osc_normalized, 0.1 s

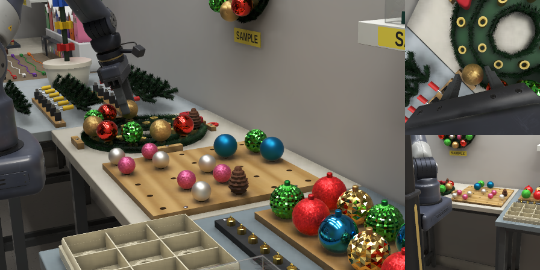R 459 319 42, 25 -1 -97, -49 -86 -12, 57. Base. Camera -32 -1342 423, 37 89 -26, 92 -40 -4

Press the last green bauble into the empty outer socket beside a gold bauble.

[0.023, -0.069, 0.074, 0.006, 0.012, -0.013, -0.03, 0.000, 0.000, 0.000]
